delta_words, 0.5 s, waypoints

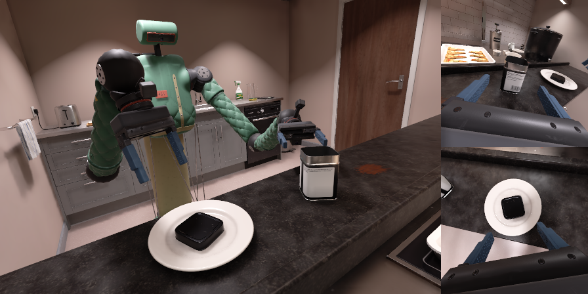R -130 155 412, 33 92 -24, -59 0 -81, 91. L 230 191 614, -8 14 -99, -100 0 8, 102. Camera 290, -3 28 96, 100 9 0

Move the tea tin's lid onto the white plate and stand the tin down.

done
